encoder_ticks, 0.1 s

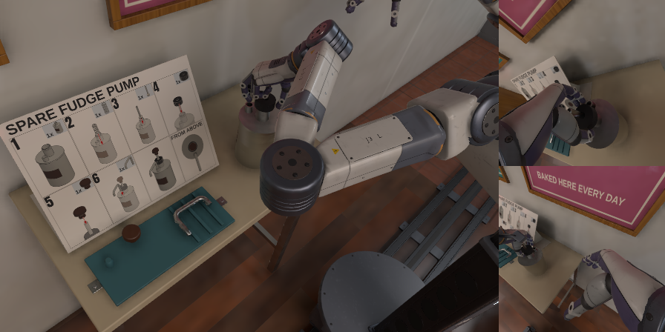R joints 82 9 -59 95 77 -79 54, 476 149 356, -33 32 -89, 80 60 -8, 96, tips 15 -12 123, 21 106 124, 4 106 125, -13 107 122, -28 104 102. L joints -27 77 31 136 47 -100 86, 386 448 203, 0 0 -100, -60 -80 0, 57, tips 15 -11 124, 24 -83 125, 6 -83 125, -10 -40 66, -22 -39 59. Torso joints 707. Base. Camera -247 801 796, 57 -31 -76, -34 -93 13
2986,2150,1372,3125,2920,1144,2666,96,15,-12,123,21,106,124,4,106,125,-13,107,122,-28,104,102,1735,2927,2405,3601,2580,913,3023,57,15,-11,124,24,-83,125,6,-83,125,-10,-40,66,-22,-39,59,707,0,0,2048

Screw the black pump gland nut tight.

2986,2150,1372,3126,2920,1144,2666,96,15,-12,123,21,106,124,4,106,125,-13,107,122,-28,104,102,1735,2927,2405,3601,2580,913,3023,49,15,-15,124,24,-78,125,6,-78,125,-10,-40,66,-22,-39,59,707,0,0,2048
